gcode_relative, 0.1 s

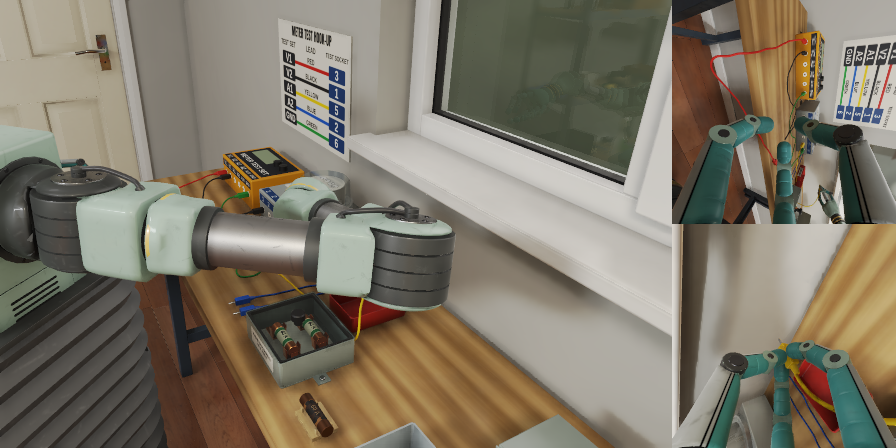R 442 -501 912, 62 -51 -60, -37 48 -79, 3, tips 0 -5 142, 13 4 145, -10 3 144. L 566 301 881, 71 -56 -42, 57 11 82, 28, tips 0 22 146, 19 -11 146, -19 -11 147. Base. Camera -374 -677 1397, 84 31 -45, 35 -94 0

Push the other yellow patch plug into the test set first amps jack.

T1 G91 G1 X8.5 Y21.4 Z3.8 A0.4 B-0.5 C0.6 S0.0
T2 G91 G1 X0.1 Y0.3 Z-0.2 A0.0 B0.0 C0.0 S27.8
